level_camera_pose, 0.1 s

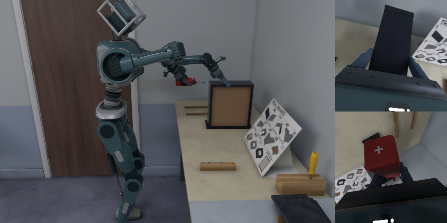R 131 523 1865, 67 70 27, -2 -34 94, 42. L 374 524 1841, 67 74 0, -1 1 -100, 95. Base. Camera 829, 0 36 93, 100 1 0
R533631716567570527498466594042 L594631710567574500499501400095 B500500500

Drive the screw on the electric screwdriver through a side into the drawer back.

R530630716568568526499465594032 L593631710566576500500500400085
